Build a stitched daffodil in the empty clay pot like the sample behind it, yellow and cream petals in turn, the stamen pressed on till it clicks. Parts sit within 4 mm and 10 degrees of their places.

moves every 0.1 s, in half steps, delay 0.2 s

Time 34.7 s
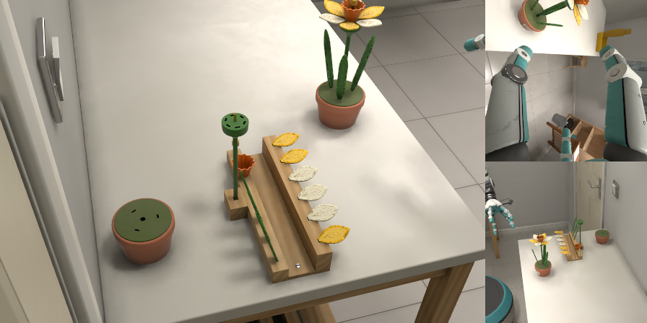C543 R600608457464558573565459564158t500410647i585472647m553573647r447573647l415472647e655477397

hold
R498496498t500504500i496501500m498497500r502497500l504501500
R493490493t500507500i493502500m496494500r504494500l507502500
R475496488496494498500t500510500i491503500m494492500r506492500l509503500
R453508483493486491500t500510500i491503500m494492500r506492500l509503500
R434518480489476487500t500508500i490503500m494492500r506492500l510503500
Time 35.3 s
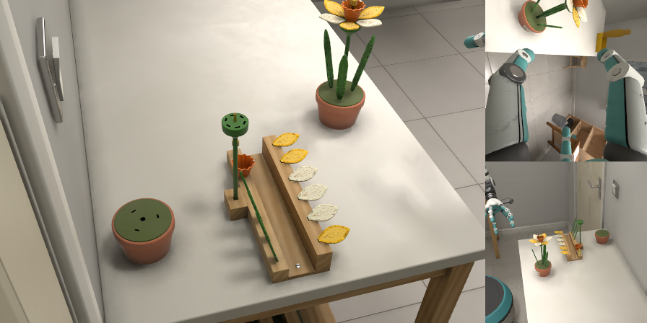C543 R598607456464558573564459564152t500416647i580474647m549568647r451568647l420474647e656477397

R418526472487468485500t500506500i490503500m494492500r506492500l510503500
R411528467485462485500t500505500i490504500m494491500r506491500l510504500
R409526463485460485500t500506500i490504500m494491500r506491500l510504500
R411524459486456483500t500507500i490504500m494491500r506491500l510504500
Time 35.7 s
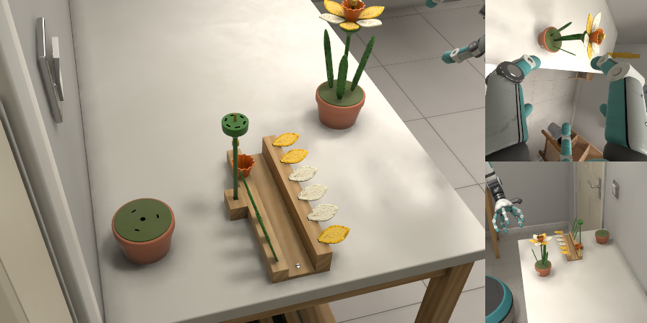C543 R580613449456569558542459581125t500427647i566478647m541556647r459556647l434478647e651479397

R412522453486454483500t500507500i490503500m493491500r507491500l510503500
R414518450487450485500t500508500i489503500m493491500r507491500l511503500
R415516448487446485500t500508500i489503500m493491500r507491500l511503500
R423514446489446485500t500509500i489504500m493491500r507491500l511504500
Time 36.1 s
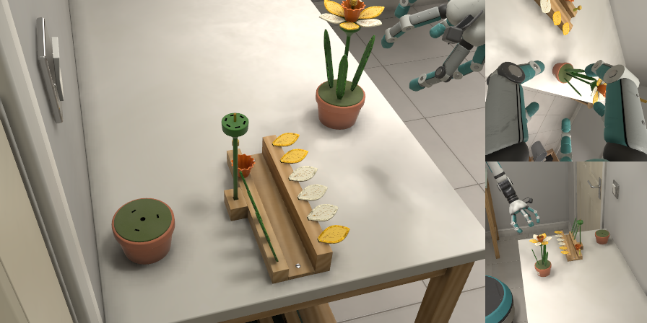C543 R560619439450580534507464593101t500436647i554483647m533545647r467545647l446483647e644483399

R431510447489446485500t500508500i489504500m493491500r507491500l511504500
R437504446491446487500t500509500i489504500m493490500r507490500l511504500
R441500444491444489500t500510500i489503500m493490500r507490500l511503500
R447500445491442491500t500511500i489503500m493490500r507490500l511503500
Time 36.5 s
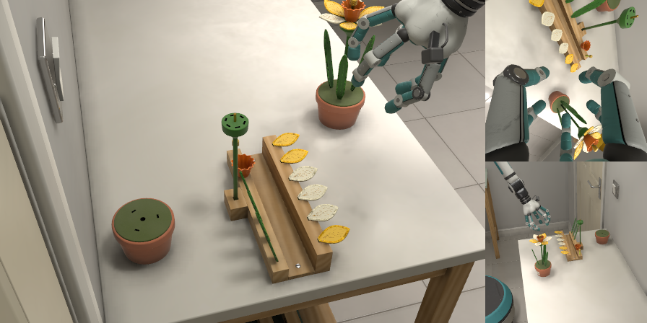C543 R544623426452587508465473590076t500447647i541487647m525535647r475535647l459487647e636489401

R457500448491444491500t500511499i489504499m493491499r507491499l511504499
R465498450493444491500t500511499i488504499m493491499r507491499l512504499
R472496453493442493500t500511500i488504500m493491500r507491500l512504500
R480494456493442493500t500511500i495501500m497496500r503496500l505501500
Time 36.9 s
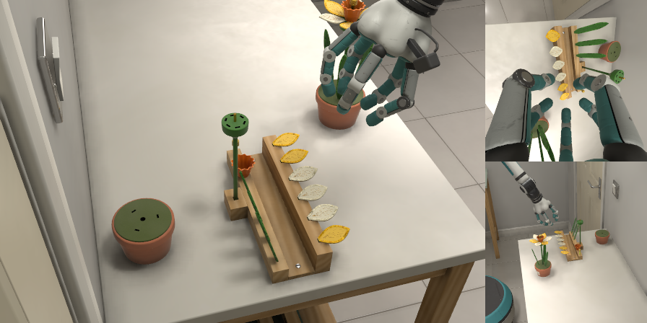C543 R534623414461591484429481568048t500461646i527491647m517523647r483523647l473491647e629496402

R486492458493444493500t500511500i495501500m497496500r503496500l505501500
R490490461493444493500t500511500i496501500m498497500r502497500l504501500
R495488463490444495500t500504500i498501499m499498499r501498499l502501499
R501486468490444495500t500506496i488504494m493489494r507489494l512504494
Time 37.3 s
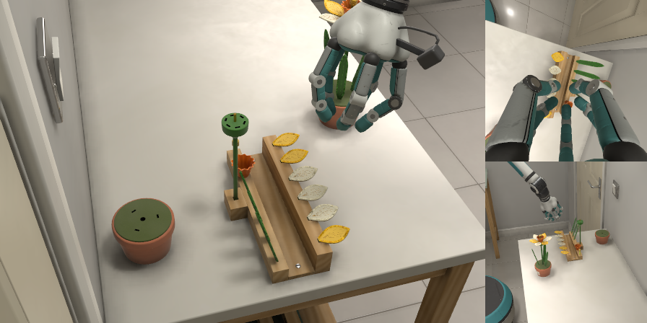C543 R531622404477591465406489532029t500475647i520493647m512518647r488518647l480493647e623503403

R507484473490444495500t500502500i499501500m499499500r501499500l501501500
R510482477490448495500t500501500i501500500m500501500r500501500l499500500
R512484483490456497500t500506498i493502496m496494496r504494496l507502496
R509486489492468497500t500515492i480506487m488483487r512483487l520506487
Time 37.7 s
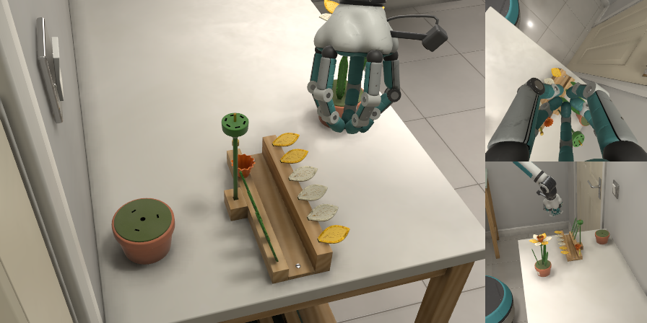C543 R531619398496589454400493496019t500479645i515495645m509513645r491513645l485495645e618509403

R507490493496480498500t500515492i480507487m488483487r512483487l520507487
R507494495498490500500t500508495i488505492m492489492r508489492l512505492
R504496496498496500500t500494505i512498507m505508506r494508506l488498507
Rt500494503i508499504m503505503r497505503l492499504
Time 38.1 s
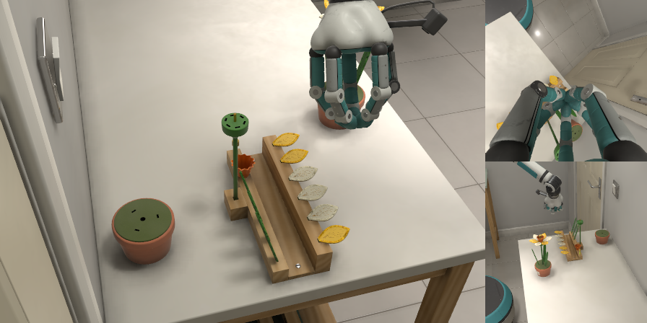C543 R533617396508587451404494474005t500487642i507496640m506507641r494507641l493496640e615514403

R502498500t500495503i511498505m505507504r496507504l489498505
hold
Rt500499501r498503502
Ri501500501
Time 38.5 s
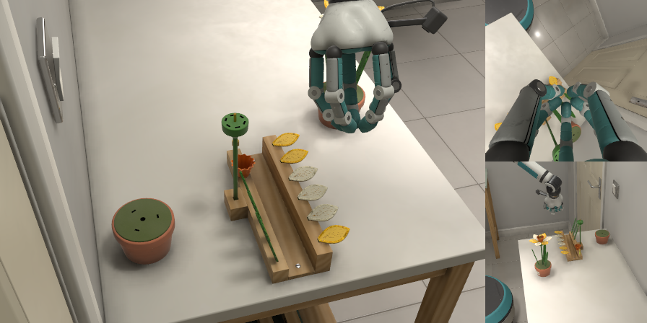C543 R533617396508586450404494474020t500481646i518494646m510514646r490514646l483495646e615514403

R504496498l501500500
Rl501500500
hold
hold
R504498498
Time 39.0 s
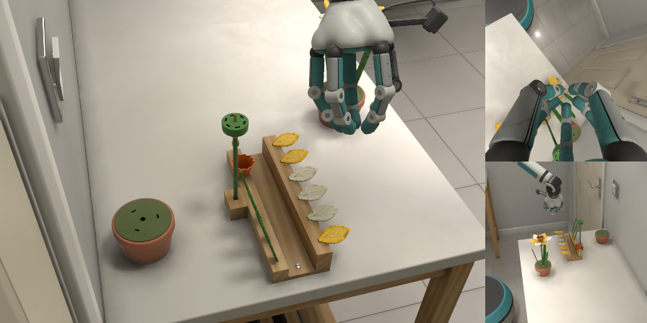C543 R534617395508586450404494474022t500480646i519494647m511515646r489515647l482494647e615514403

hold
R504496496 B500499500
R505496492 B501498499
R507498493 B501497499
R507498493 B501496499
R509498491 B501495499
